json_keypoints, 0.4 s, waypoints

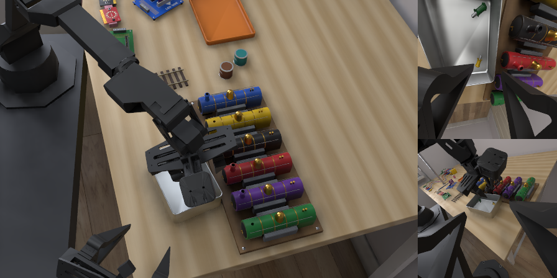R 334 -54 167, 49 79 -36, 83 -55 -6, 66. L 435 108 77, 26 4 -96, 96 13 26, 42. Camera 373 -317 836, 9 55 -83, 100 -9 5
{"right": {"points": [274.4, -149.0, 209.6, 297.9, -30.3, 169.4, 369.5, -77.6, 163.9]}, "left": {"points": [403.9, 103.8, 193.2, 464.9, 112.0, 85.6, 405.5, 104.1, 69.2]}}

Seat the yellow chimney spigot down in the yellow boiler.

{"right": {"points": [274.3, -149.1, 209.9, 297.8, -30.5, 169.4, 369.4, -77.8, 163.9]}, "left": {"points": [406.5, 89.5, 183.1, 464.4, 98.6, 73.8, 404.3, 93.7, 59.2]}}
